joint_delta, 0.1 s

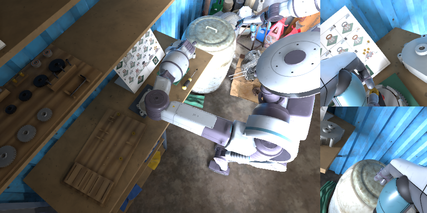R joints 62 140 -78 133 66 -11 48, 299 -653 151, 0 0 -100, 94 -35 0, 119, tips 21 -14 152, 30 130 154, 6 130 155. L joints 115 6 -98 96 50 -77 84, 692 -252 96, 1 2 -100, -97 23 0, 5, tips 25 -39 132, 27 -73 135, 9 -55 80. Torso joints 446. Base. Camera 324 556 1185, 23 -37 -90, -89 -44 -5

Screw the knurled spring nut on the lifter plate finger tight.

R501499500500498497501500t500500500 L501546496503554671261495t500492497i502510495m500499499 B500500500
